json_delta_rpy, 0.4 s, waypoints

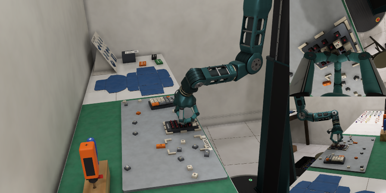R 391 -22 39, 0 0 -100, -35 94 0, 0, tips 0 -8 134, 7 4 134, -6 4 134. Base. Camera 787 1029 663, -19 -90 -39, -96 25 -9

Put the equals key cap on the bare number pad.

{"arm": {"position": {"x": 20.2, "y": 152.9, "z": 12.3}, "rotation": {"roll": 0.4, "pitch": -0.1, "yaw": 10.1}, "grip": 0.16, "thumb": {"thumb_x": 0.0, "thumb_y": -12.2, "thumb_z": 2.3}, "index": {"index_x": 10.0, "index_y": 6.0, "index_z": 2.2}, "middle": {"middle_x": -11.6, "middle_y": 6.9, "middle_z": 3.2}}}
